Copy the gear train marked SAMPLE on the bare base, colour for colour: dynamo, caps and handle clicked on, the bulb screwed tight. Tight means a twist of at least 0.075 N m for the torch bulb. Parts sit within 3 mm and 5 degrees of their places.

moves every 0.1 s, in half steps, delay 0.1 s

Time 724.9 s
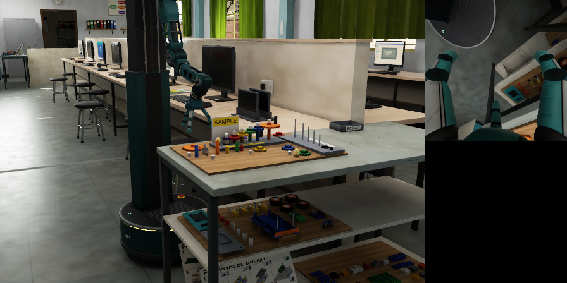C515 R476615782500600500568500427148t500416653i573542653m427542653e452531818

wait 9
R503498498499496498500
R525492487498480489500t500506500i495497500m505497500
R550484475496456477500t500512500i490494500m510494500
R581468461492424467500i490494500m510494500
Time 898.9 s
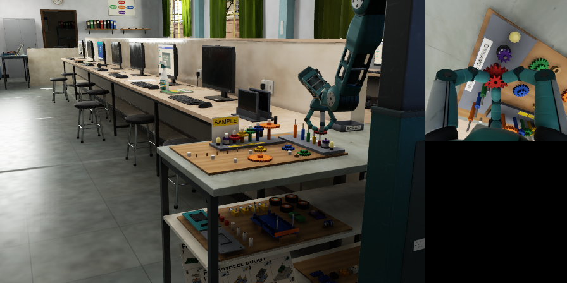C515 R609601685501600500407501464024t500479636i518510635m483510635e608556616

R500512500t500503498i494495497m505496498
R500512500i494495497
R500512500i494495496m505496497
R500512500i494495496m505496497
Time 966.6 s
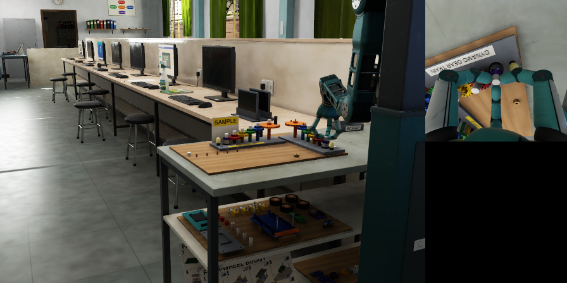C515 R613604677495600500459498409018t500482635i515509635m485509635e615562597

R438454493500484500500t500498501i502501501m498501501
R412458490500476500500i502501501m498501501
R398458489500474500500
R392460487500472500500
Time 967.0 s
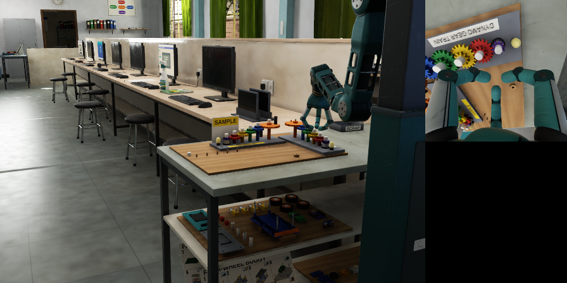C515 R597594675495600500472499404023t500480636i517510636m483510636e612561599

R391460489500472500500
R392460487500472500500
R392460487500472500500
R390462487500472500500
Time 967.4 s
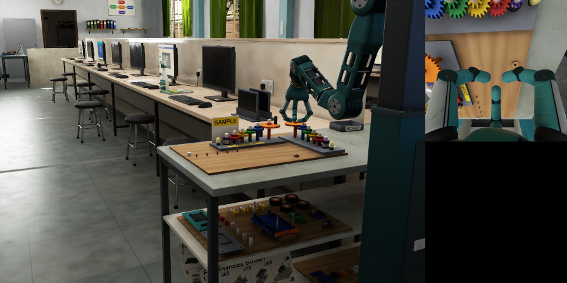C515 R574586673496600500492500400023t500480636i517510636m483510636e604559605

R391462489502472499500
R392462487500472500500
R392460487500472500500
R392460487500472500500
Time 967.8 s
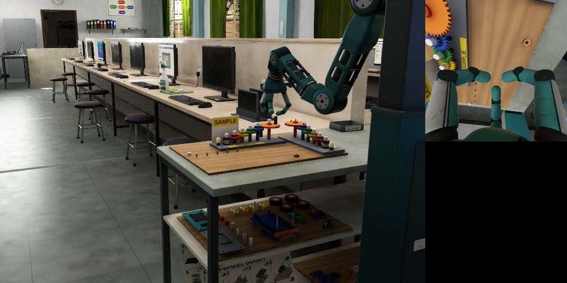C515 R552578670497600500512500401023t500480636i517510636m483510636e593555611

R391462489500472500500
R391462489500472500500
R391462489501472502500
R392462487501472502500
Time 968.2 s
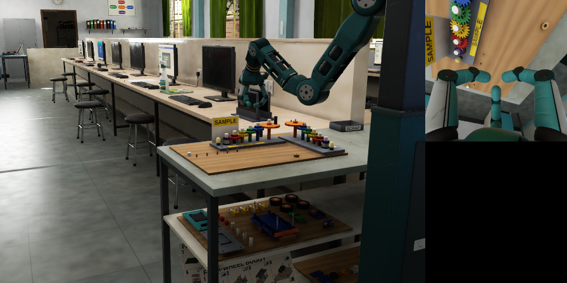C515 R529570668498600500532500405023t500480636i517510636m483510636e579547615

R391464486500472500500
R391464486500472500500
R390464487500472500500
R391462489503472501500
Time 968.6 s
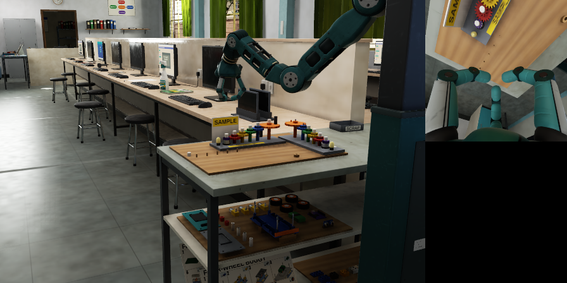C515 R506563665499600499550500414023t500480636i517510636m483510636e564536618

R391464489503472501500
R391464489501472502500
R395466488500472500500
R408474490501476502500
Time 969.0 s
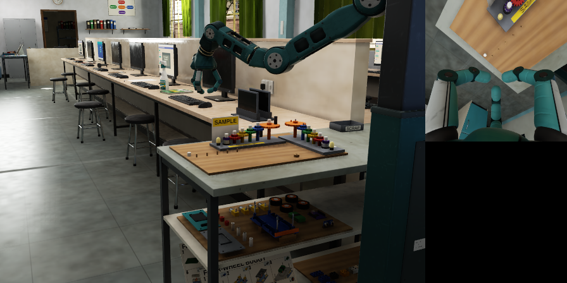C515 R484556663501600500567499426023t500480636i517510636m483510636e550518620

R426484493501480502500
R457492495
hold
hold
